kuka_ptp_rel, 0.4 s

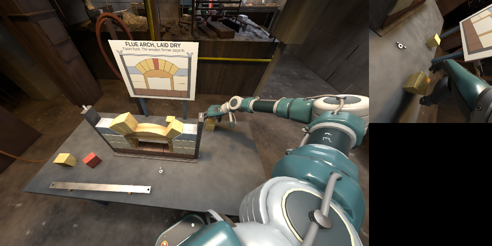R joints 89 82 -119 87 125 -24 -78, 513 -454 102, 26 -22 -94, 65 76 0, 81, tips 15 -1 125, 24 95 126, 6 95 126, -10 41 66, -21 40 59. Torso joints 683. Base. Camera 121 -43 683, 58 -31 -75, -48 -88 0

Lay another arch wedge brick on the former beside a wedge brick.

PTP_REL {A1 -7.00, A2 -2.70, A3 2.16, A4 -3.01, A5 7.81, A6 3.82, A7 -7.40}
GRIP(69.0)
SET_thumb({thumb_x 0.2, thumb_y 4.4, thumb_z 0.1})
SET_index({index_x 0.0, index_y -2.0, index_z 0.0})
SET_middle({middle_x 0.0, middle_y -6.7, middle_z 0.0})
